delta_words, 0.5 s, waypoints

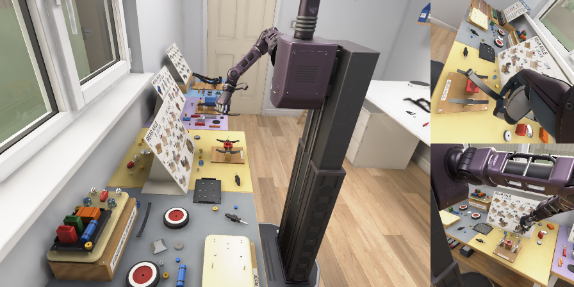R 67 535 1213, 5 100 0, -57 3 -82, 2, tips 14 27 91, 16 47 92, 6 36 58, -9 34 51, -18 34 46. Base. Camera 734, 2 50 86, 100 -3 0

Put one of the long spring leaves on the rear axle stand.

R right 23 down 91 near 27 tipnear 2 ccw 29 tipleft 1 close 2t500504499i501497498m500500500r500500500l500500500
